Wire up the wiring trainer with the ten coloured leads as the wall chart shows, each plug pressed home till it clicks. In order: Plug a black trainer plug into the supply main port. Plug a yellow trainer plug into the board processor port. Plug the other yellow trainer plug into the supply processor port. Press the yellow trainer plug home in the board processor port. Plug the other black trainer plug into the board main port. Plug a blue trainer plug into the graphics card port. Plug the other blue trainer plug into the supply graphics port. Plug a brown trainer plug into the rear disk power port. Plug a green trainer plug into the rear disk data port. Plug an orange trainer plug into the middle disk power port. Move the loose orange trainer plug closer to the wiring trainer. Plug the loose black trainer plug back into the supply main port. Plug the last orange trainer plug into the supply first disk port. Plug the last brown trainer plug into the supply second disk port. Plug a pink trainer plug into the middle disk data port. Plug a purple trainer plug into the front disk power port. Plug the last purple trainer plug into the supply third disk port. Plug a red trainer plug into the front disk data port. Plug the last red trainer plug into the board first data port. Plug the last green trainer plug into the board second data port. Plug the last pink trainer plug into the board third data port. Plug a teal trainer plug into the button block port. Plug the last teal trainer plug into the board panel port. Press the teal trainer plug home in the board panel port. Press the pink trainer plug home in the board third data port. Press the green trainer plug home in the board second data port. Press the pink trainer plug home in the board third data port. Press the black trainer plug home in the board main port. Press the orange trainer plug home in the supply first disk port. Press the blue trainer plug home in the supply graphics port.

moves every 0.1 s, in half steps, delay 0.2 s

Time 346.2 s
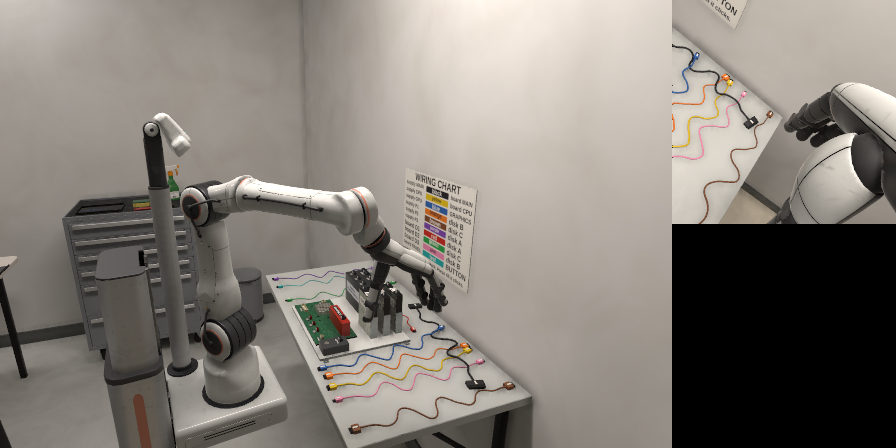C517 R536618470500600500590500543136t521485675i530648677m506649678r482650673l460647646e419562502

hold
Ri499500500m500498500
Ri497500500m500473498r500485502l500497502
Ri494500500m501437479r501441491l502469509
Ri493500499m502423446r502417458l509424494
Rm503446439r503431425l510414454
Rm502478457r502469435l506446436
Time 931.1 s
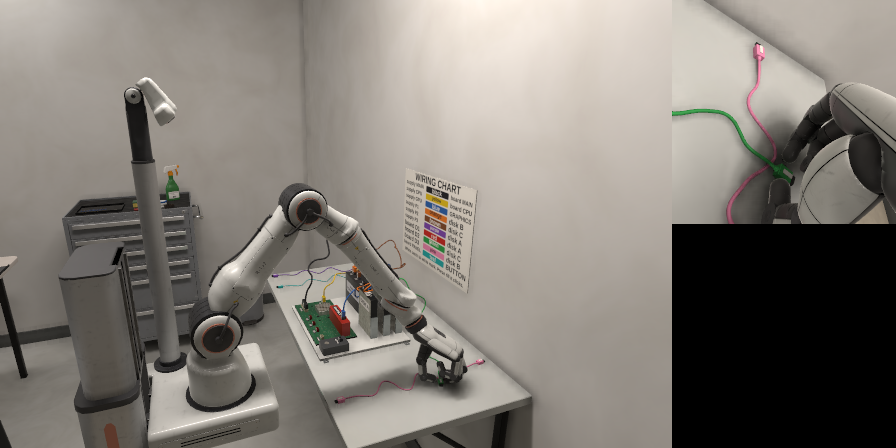C517 R576702511498599483600500491008t524545655i525588657m509561605r486558593l470555584e479562493

Rt500503500i500495500
Rt500503500i501494500
Rt500504500i501494500
Rt500501498i500498498
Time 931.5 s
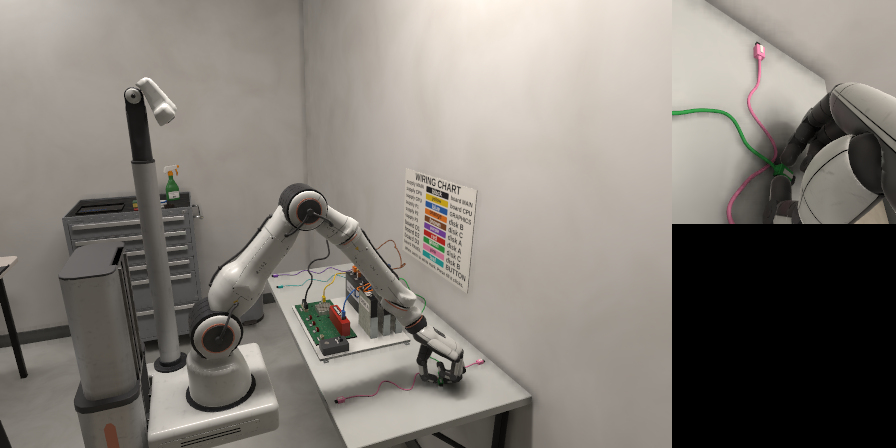C517 R576702511498599483600500491003t524548655i525583657m509561605r486558593l470555584e479562493

Rt501507496i501494496m500500497r500500497l500501497
R498498499t502512494i502490493m500499495r500500496l501500496
R497490500t501513494i502489494r500500496l501501496
R492482501500502500500t501513495i502487494m500500495r500500496l501501496
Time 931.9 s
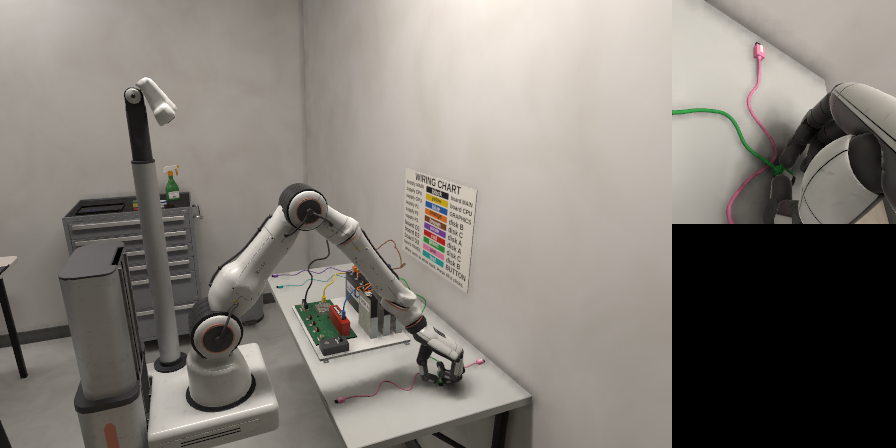C517 R576702511498599483600500491001t524549655i526580657m509561605r486558593l470555584e479562493

R485474503500504500500m500500495r500500496
R477468507500508500500r500501496l500501497
R459470513499522502500t502513494m500500496r500501496l500501497
R444478519499534502500m500500496r500501496l500501497
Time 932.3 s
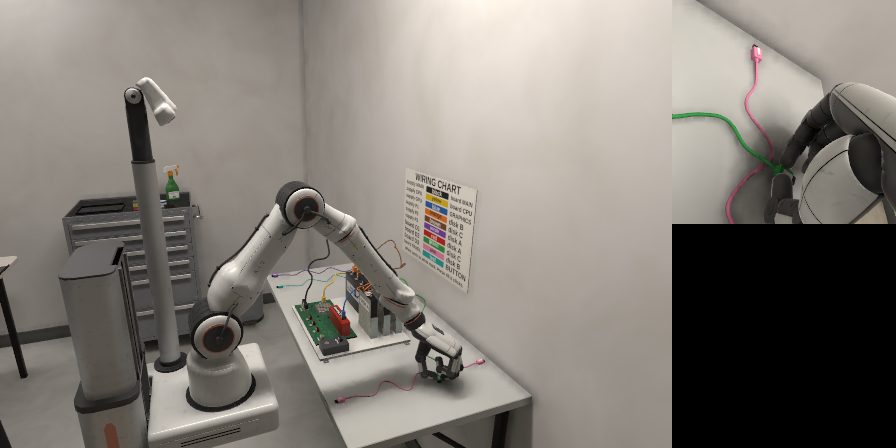C517 R575700511498599483600500490000t524550654i526580657m509561599r486557588l470557579e477560492

R439488523499542502500
R440496521498548503500m500501496r499501497l500501497
R440500521498550503500
R436502523498548503500m500502498r499502498l500501498
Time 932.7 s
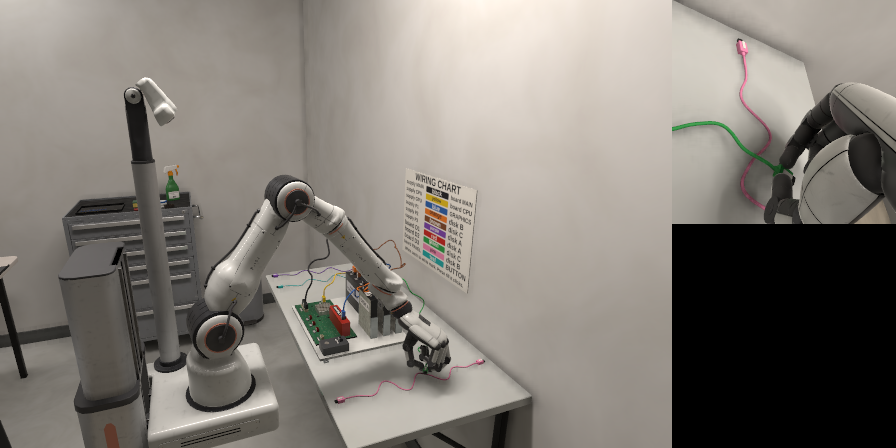C517 R564694515495599484595500468000t524550654i526580657m509561593r486558583l470558575e471557496

R437506524498542503500m500502498r500502498
R439512523498536506500
R449520516499524504500
R464524510500512503500
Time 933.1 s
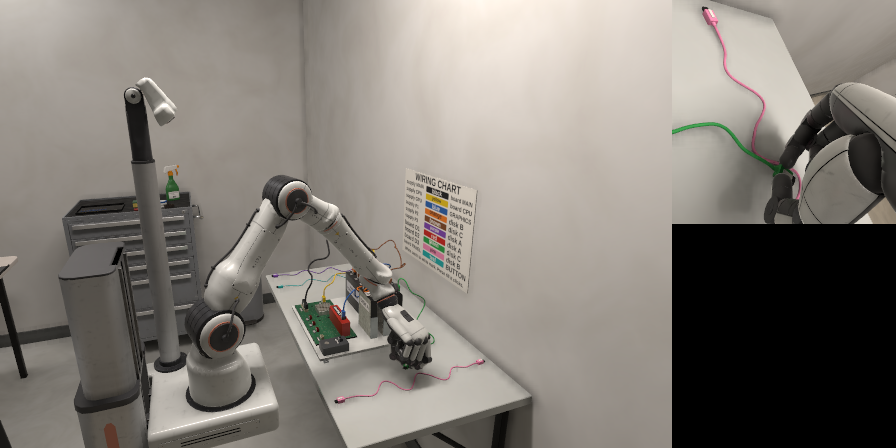C517 R551695520489598486578500437000t524550654i526580657m509563590r486560580l469559572e469559502

R477522507
R485518503
R493512499
R496508499
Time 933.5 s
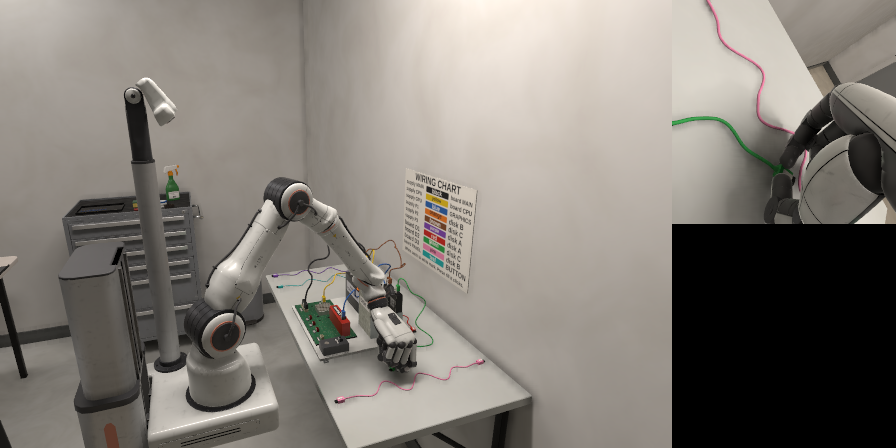C517 R542700523486598487570501429000t524550654i526580657m509564589r486561579l469559572e469561506

hold
hold
hold
Rt501507497i501493496
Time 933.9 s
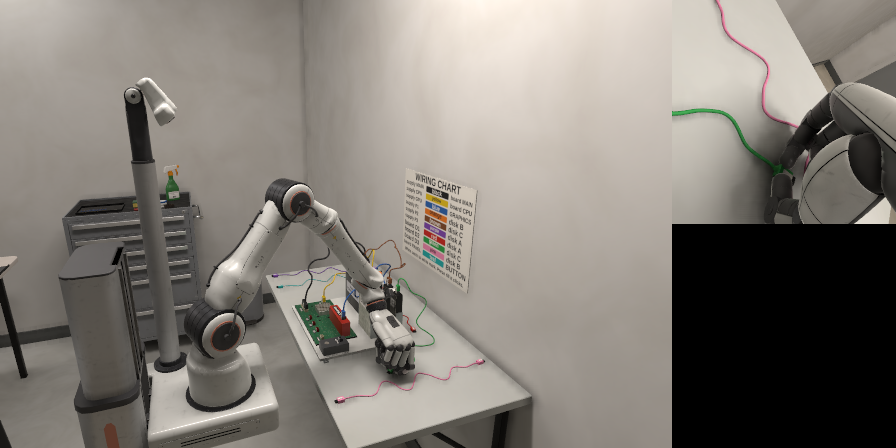C517 R541702523485598487570501429000t524550654i526580657m509564589r486561579l469559572e470562507

Rt501500500i500499500
Rt500499500i500501500
Rt500498500i500502500
Rt500498500i500502500
Rt500497500i500503500
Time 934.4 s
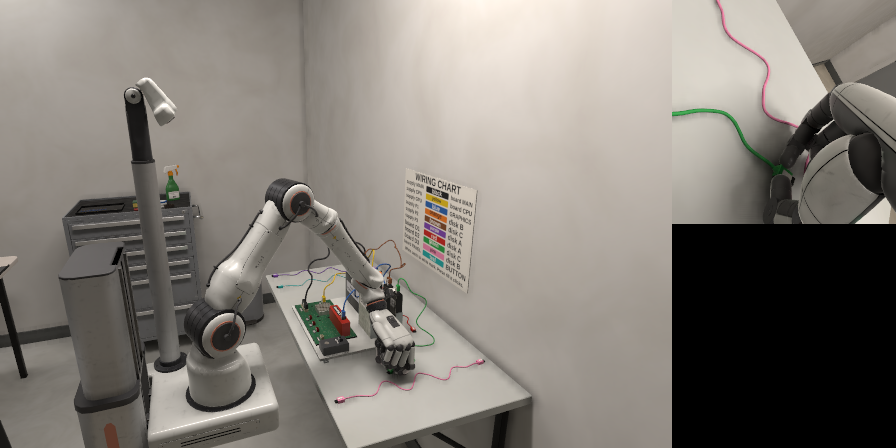C517 R541702523485598487570501429002t525549655i526581657m509564589r486561579l469559572e470562507

Rt500492499i499509499m500499506r500500504l501498504
Rt500494500i499509499m500499508r500498505l500498504
Rt500497500m500499508r500497510l501497508
Rm499500509l500499505
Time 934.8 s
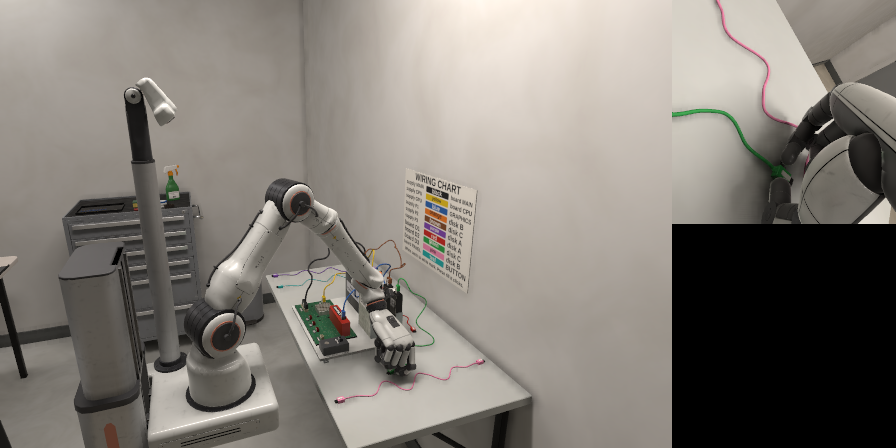C517 R541702523485598487570501429011t525543654i525588657m509563592r486560582l469558574e470562507

Rm499500508r500500505l500500505
Rm500499506r500500503l500500502
Rm500500503r500500503l501500502
Rl501500502
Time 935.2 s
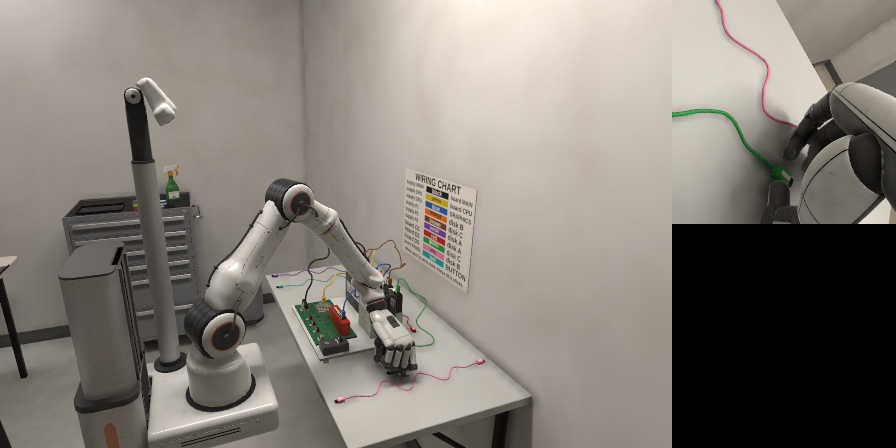C517 R541702523485598487570501429014t525541655i525592656m509562602r486558590l469556581e470562507

Rm500500501r500500502l501500502
R498494499
R498488499l500499501
R500480497
R500472497
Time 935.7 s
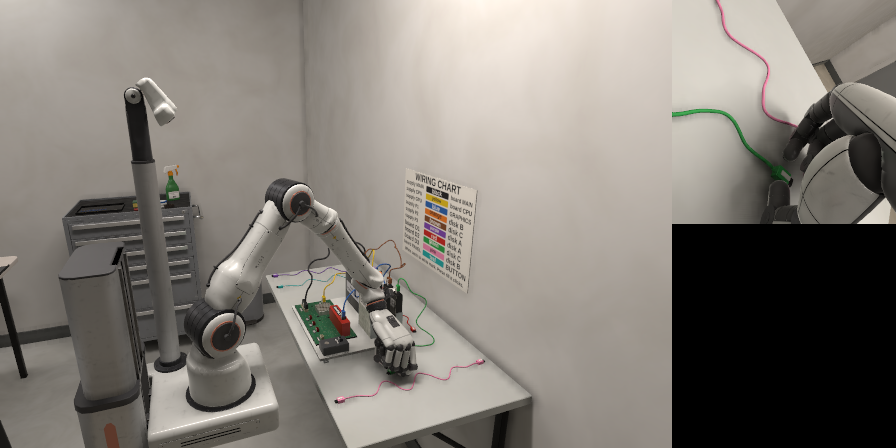C517 R541702523485598487570501429014t525542655i525592656m509562605r486558593l470556584e470562507

R498468499
R497474498
R498486499
hold
